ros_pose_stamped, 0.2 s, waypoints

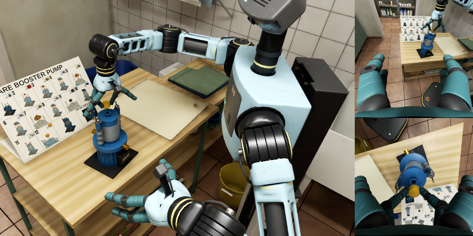R 514 -92 1062, 0 -1 -100, 76 65 0, 112, tips 19 -92 115, 19 92 115, -19 18 130, -19 -18 131. L 339 335 1182, 59 -68 -43, -73 -68 8, 112, tips 19 66 131, 19 -66 131, -19 -66 131, -19 66 131. Base. Camera 287 711 1670, -1 -78 -62, -100 -4 8
right_pose: {position: {x: 0.5137, y: -0.0923, z: 1.0622}, orientation: {x: 0.420, y: 0.907, z: -0.002, w: 0.003}}
right_gripper: {position: 0.1117}
right_thumb: {thumb_x: 0.0190, thumb_y: -0.0919, thumb_z: 0.1153}
right_index: {index_x: 0.0186, index_y: 0.0919, index_z: 0.1151}
right_middle: {middle_x: -0.0186, middle_y: 0.0181, middle_z: 0.1304}
right_ring: {ring_x: -0.0186, ring_y: -0.0178, ring_z: 0.1305}
left_pose: {position: {x: 0.3393, y: 0.3350, z: 1.1823}, orientation: {x: 0.784, y: -0.316, z: 0.476, w: 0.243}}
left_gripper: {position: 0.1117}
left_thumb: {thumb_x: 0.0186, thumb_y: 0.0661, thumb_z: 0.1310}
left_index: {index_x: 0.0186, index_y: -0.0661, index_z: 0.1310}
left_middle: {middle_x: -0.0186, middle_y: -0.0661, middle_z: 0.1310}
left_ring: {ring_x: -0.0186, ring_y: 0.0661, ring_z: 0.1310}
base: {forward: 0.0000, left: 0.0000, turn_left: 0.000}

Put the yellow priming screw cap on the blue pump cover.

right_pose: {position: {x: 0.5118, y: -0.0915, z: 1.0441}, orientation: {x: 0.421, y: 0.907, z: -0.002, w: 0.003}}
right_index: {index_x: 0.0186, index_y: 0.0924, index_z: 0.1148}
right_middle: {middle_x: -0.0186, middle_y: 0.0026, middle_z: 0.1243}
right_ring: {ring_x: -0.0186, ring_y: -0.0022, ring_z: 0.1244}
left_pose: {position: {x: 0.3395, y: 0.3345, z: 1.1824}, orientation: {x: 0.784, y: -0.316, z: 0.476, w: 0.243}}
base: {forward: -0.0006, left: -0.0001, turn_left: 0.000}
